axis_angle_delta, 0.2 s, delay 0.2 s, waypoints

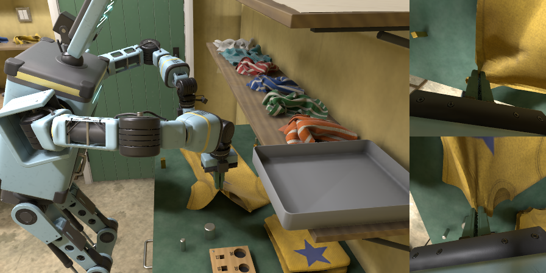R 556 -229 934, 1 1 -100, 98 19 1, 4. L 477 184 930, 0 -3 -100, 19 -98 3, 4. Base. Camera 411 -1126 1600, 9 88 -47, 99 -11 0

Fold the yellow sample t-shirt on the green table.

right position: -0.3 0.1 3.0; rotation: -0.07 0.58 0.81 0.2; gripper: 0.5
left position: -0.1 0.2 3.1; rotation: 0.80 0.50 0.33 0.5; gripper: 0.0
base: 0.0 0.0 0.0
